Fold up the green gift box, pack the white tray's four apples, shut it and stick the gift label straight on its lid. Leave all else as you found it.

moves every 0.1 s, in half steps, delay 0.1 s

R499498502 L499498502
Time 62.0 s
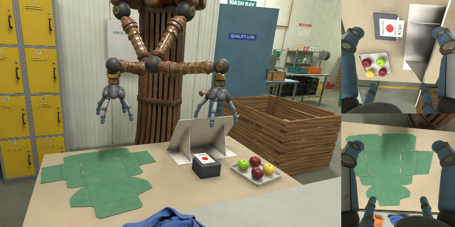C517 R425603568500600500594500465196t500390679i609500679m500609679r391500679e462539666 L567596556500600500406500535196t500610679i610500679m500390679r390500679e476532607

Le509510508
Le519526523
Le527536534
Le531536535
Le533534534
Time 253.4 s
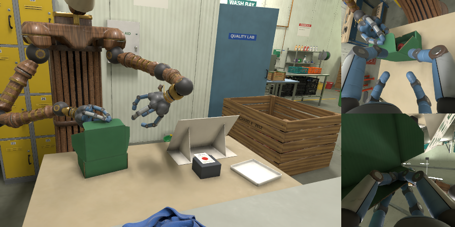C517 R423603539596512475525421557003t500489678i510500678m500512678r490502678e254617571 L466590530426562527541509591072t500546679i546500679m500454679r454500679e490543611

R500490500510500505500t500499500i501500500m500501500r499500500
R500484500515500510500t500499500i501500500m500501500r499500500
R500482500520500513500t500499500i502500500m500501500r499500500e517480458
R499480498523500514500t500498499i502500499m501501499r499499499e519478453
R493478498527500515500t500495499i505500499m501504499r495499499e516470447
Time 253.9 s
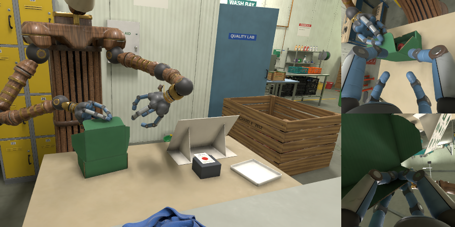C517 R423600539594524478532417545009t500487679i513499678m499515679r487503679e256614564 L466590530426562528542509591072t500546679i546500679m500454679r454500679e490543611

R477470499532500518500t500487500i513501500m501510499r487498499e503456439
R459464502535500521500t500483501i518501501m500516501r481498500e491442434
R445460506540498524500t500482501i519500501m500519501r481499501e486428429
R441458505545498524500t500483500i519500501m500520501r481499501e483420428
R443460504545500526500t500485500i517500501m500517500r484500501e484418432
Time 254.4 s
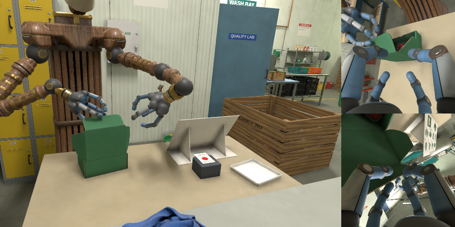C517 R411591539586550493551415511051t500464679i534500678m500535679r465500678e255596544 L466590530426562528542509591072t500546679i546500679m500454679r454500679e490543611

R446462499543498527500m500511500e489424443
R444464464536494525500e491430455
R441466426530488525500e487422456
R439466407528486525500e492414452
R440466403526486526500
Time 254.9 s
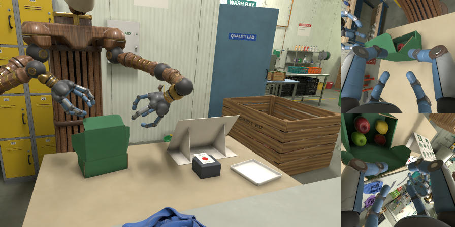C517 R396583530572567515569428490072t500454679i546500679m500546679r455500679e251580534 L466589530426562527541509591072t500546679i546500679m500454679r454500679e490543612

R454478407529484529500
R475492414534482530500
R506512427534482530500
R529530443530484531500
R541540457528486531500e622452454 L490504501
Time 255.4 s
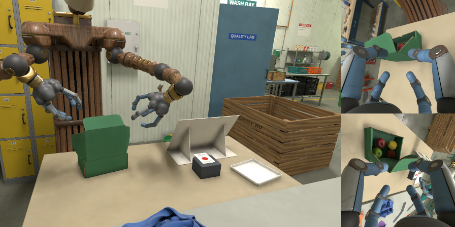C517 R389581508547574547587454485072t500454679i546500679m500546679r455500679e262560520 L466590529426562528542509591072t500546679i546500679m500454679r454500679e490543612

R544542464527486528500 L477512499498500499500
R543542469524488526500 L468516499
R538540474519490523500 L470514498498500499500
R533536478516490518500 L475512499
R530534481516492518500 L477512499
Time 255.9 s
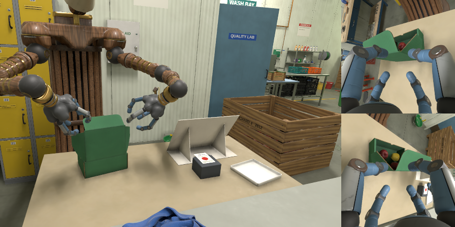C517 R400591499522568570597480489072t500454679i546500679m500546679r455500679e296552511 L459593528427563527542510590072t500546679i546500679m500454679r454500679e490545612

R523528485513494515500 L480510497498498499500e492502488
R510516493505496509500 L490504501
R500506500
hold
R496502501
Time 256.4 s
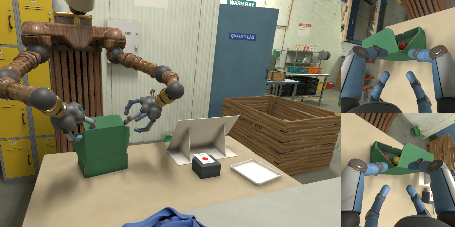C517 R404595497513563576599490492072t500454679i546500679m500546679r455500679e315550512 L457595527427564526541511590072t500546679i546500679m500454679r454500679e490546613

hold
hold
L497500503
R499500504
hold
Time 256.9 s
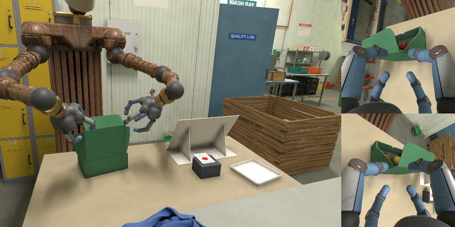C517 R404596496513564576599490492072t500454679i546500679m500546679r455500679e315550512 L456596527427564526541511590072t500546679i546500679m500454679r454500679e490546613

hold
hold
R502516527497500497500 L477516515498500499500
R504534549495498497500 L460534528495498497500
R492538552498498499500e476528503 L461538538
R482532545 L472534539
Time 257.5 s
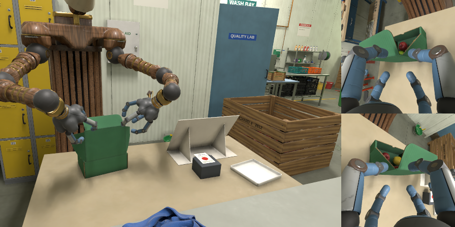C517 R404600502513565575599488492072t500454679i546500679m500546679r455500679e311554513 L452600530428565524541512590072t500546679i546500679m500454679r454500679e493550618

R482530530 L479530529
R489528518 L486526517e499512504
R495526512 L490524507
R501524512 L490522503
R509520516i498500499 L484518501
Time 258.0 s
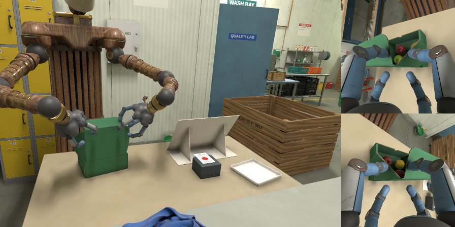C517 R401609509513565575599488493072t500454679i548500679m500546679r455500679e304560514 L447608536428565524541512591072t500546679i546500679m500454679r454500679e495556625

R514516519i497501499 L479516498
R516514520i496501499 L476514497
R516514520i496502499 L476514497
R516514518i496502499 L476514495
R511514518498500499500i495503499 L476512497498500499500i498498500
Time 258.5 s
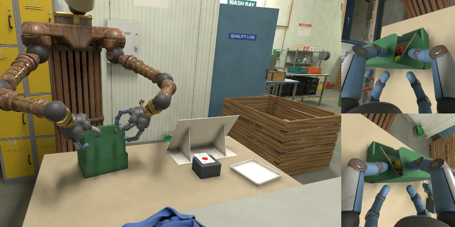C517 R405613513513565575599488493073t500454679i548498679m500546679r455500679e306563515 L442613536428565524541512590073t500546679i547501679m500454679r454500679e493559623

R500510523488502493500e473504500 L478508511488500493500i497498500
R488508531477502486500t500502500i495504500 L480506525477498486500t500498499
R481506535470502484500i494504500 L479506533472498483500i496498500e533502563
R480508537470502482500i494504500 L477508536470498482500e532502566
R480514537467502480500i494504499 L477512536467498480500e529506571
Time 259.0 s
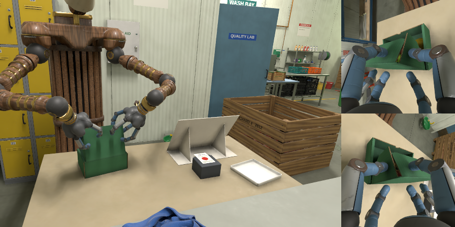C517 R404616519519574565598479496073t500454679i547499679m500546679r455500679e295565516 L437616539434574514543521588073t500547679i547500679m500454679r454500679e498561633

R478520540465502479500 L476518538465500481500t500498500i496499499
R479522542464500477500i494503499 L474522541465500479500
R479526542462500478500 L476526540462500478500
R480530539462502476500e423534537 L477530536460500478500
R480534537462502476500i495503499e425536543 L477534536462498478500
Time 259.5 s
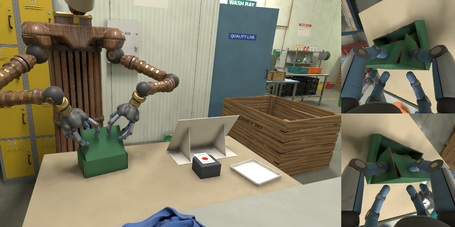C517 R398622529534586538592460506072t500454679i546500679m500546679r455500679e272573522 L431621549450586487549540578072t500545679i546499679m500454679r454500679e505564655

R481538535462502476500e431544549 L479536533462498478500i497500499
R484540530462502476500 L481538528463500480500
R487540527464502477500i496502499 L485540525465500481500
R488532522469500480500i497501499 L485538521470500482500i497501499
R485506513480500489500 L490526515482500487500
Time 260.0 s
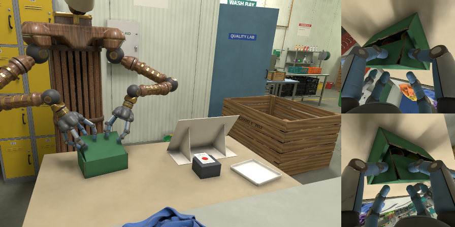C517 R394632536554584507581446523072t500454679i544501679m500546679r454500679e253585536 L427631556468584456559554560072t500546679i545499679m500454679r454500679e503574676

R478476502493502496500 L495518510497502490500
R463452486i498500499 L499514504511506488500i499501500
R449436469i501498500 L499512504521508487500e518456428
R438426445t500499500i503498501 L497512505531508485500e519440401
R438430431504502501500 L497512505538510481500r500502500e509440381
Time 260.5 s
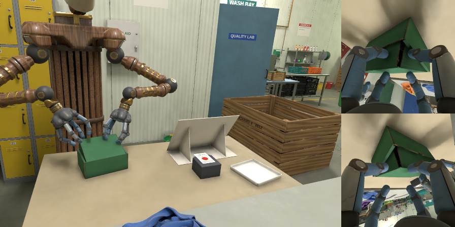C517 R386624534558581499578444528071t500455679i542502678m500546679r455500679e242582541 L425636558476587456568547556072t500545679i545500679m500453679r454499679e504574673

R463458451522512498500 L497512505539510478500t500501500i501500500r501503499
R494490481540522495500 L497512505537508479500
R512504497548526494500 L497512503528504481500r502504499
R517502501549528496500e520530505 L497514503520502484500
R524496503549528496500e521528502 L497512505516502485500r501501500
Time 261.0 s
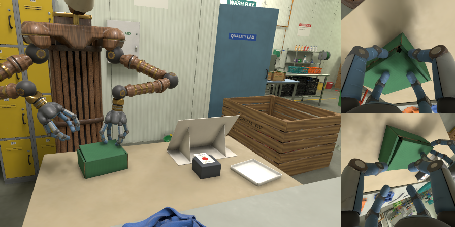C517 R379615524561578512579438501072t500454679i545500679m500546679r454500679e237578542 L425640560491599487578515561072t500546679i545500678m500454679r454500678e503561644

R529492506548528494500e526534505 L497510505511500488500
R533490507548528494500e529536506 L497508503506500492500r500499500
R535488506548528494500e529536506 L499508502505500494500
R542486507548528494500e531536506 L501506504503500495500r499499501
R546486507548528494500e533538507 L501504502
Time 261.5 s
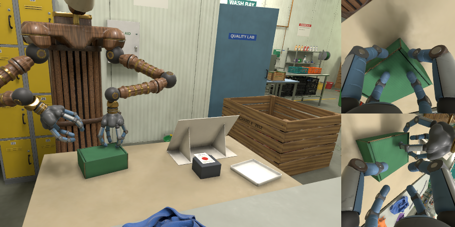C517 R387613525570565528569447451072t500454679i545500679m500546679r454500679e243587544 L425643561501600497579501561072t500546679i545500679m499454679r455501678e499558634

R548486507548528494500e534536509 L499504502499500498500
R552484506548528494500 L499500502
R556484505548528494500 L501478502m501500500
R556486505548528492500 L501454504r500499500
R557486504548528492500 L499438517501504504500
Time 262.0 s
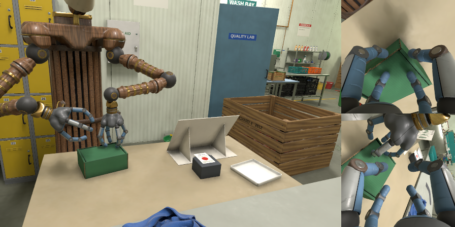C517 R402608526582546535549477416072t500454679i545500679m500546679r454500679e252597546 L425641561503600497579500561072t500546679i545500679m500454679r454500679e499557633

R559488503548528494500e536534515 L496436535504510507500e519468522
R562492505546530495500 L495442556506516513500m499500500e527472542
R561496503546530495500 L494448571508520519500e528486561
R564498504548528494500 L494450579509522522500e527492569
R566502504548530494500 L494452581509522522500
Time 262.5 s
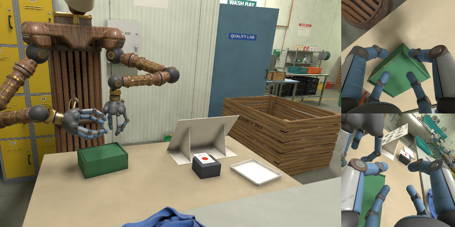C517 R419605526592526528523519405072t500454679i545500679m500546679r454500679e262606551 L423625572493600501585505552072t500546679i545500679m500454679r454500679e505550642

R564510504548530494500 L493452581509522522500
R564514504546530495500 L492454573508520521500
R564518506546530495500 L495472545506514513500
R563524509548530492500e548538536
R562532513548530494500e554544549
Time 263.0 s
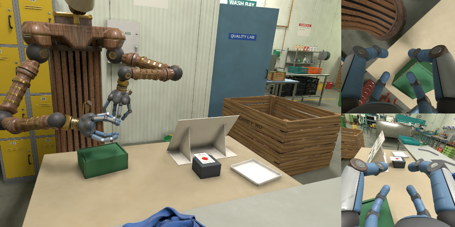C517 R438608526599513511501562421072t500454679i545500679m500546679r454500679e274616559 L421613591477597509591518536072t500546679i545500679m500454679r454500679e510549659

R558534514544528495500
R534520511526518497500
R508506506
hold
hold
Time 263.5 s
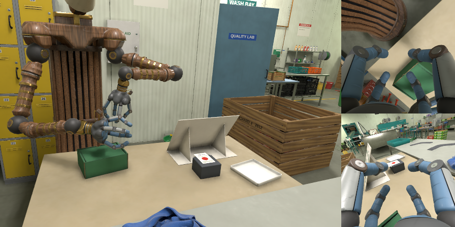C517 R450614528600508496491583445072t500454679i545500679m500546679r454500679e285625570 L421613592476597510591519536072t500546679i545500679m500454679r454500679e510550659

hold
hold
R499496502
R496494501
hold
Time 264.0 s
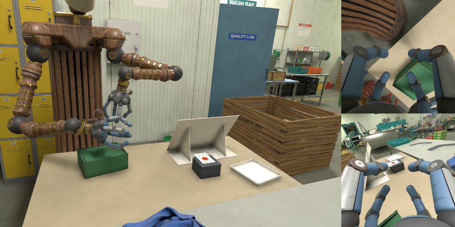C517 R450614528600508495491583445072t500454679i545500679m500546679r454500679e285626571 L421613591476597510591519536072t500546679i545500679m500454679r454500679e510550659

hold
hold
R499498502 B500504500
B499513500
B499526500
B499538499
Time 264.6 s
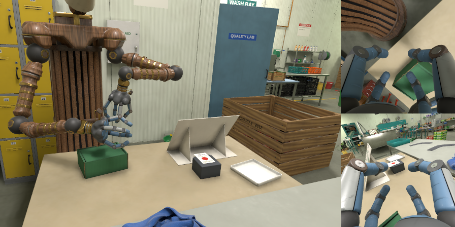C517 R451614529600508495491583445072t500454679i545500679m500546679r454500679e287626572 L422613592477597510591518536072t500546679i545500679m500454679r454500679e512550660

B498548499
B498553500
B498554500
L496498501 B498552499
B498546499
